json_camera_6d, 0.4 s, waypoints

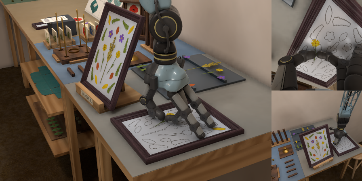R 84 81 1085, 4 90 43, 82 22 -53, 1, tips 0 -15 158, 30 121 160, 0 9 160, -30 121 161. Camera 560, -4 -90 -44
{"arm": {"position": [0.084, 0.081, 1.085], "rotation": [0.569, -0.377, 0.730, 0.821, 0.218, -0.528], "gripper": 0.001, "thumb": [0.000, -0.015, 0.158], "index": [0.030, 0.121, 0.160], "middle": [0.000, 0.009, 0.160], "ring": [-0.030, 0.121, 0.161]}}

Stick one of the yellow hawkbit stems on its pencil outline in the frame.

{"arm": {"position": [0.077, 0.073, 1.074], "rotation": [0.655, -0.347, 0.672, 0.753, 0.222, -0.619], "gripper": 0.000, "thumb": [0.000, -0.015, 0.157], "index": [0.030, 0.120, 0.160], "middle": [0.000, 0.008, 0.160], "ring": [-0.030, 0.118, 0.162]}}
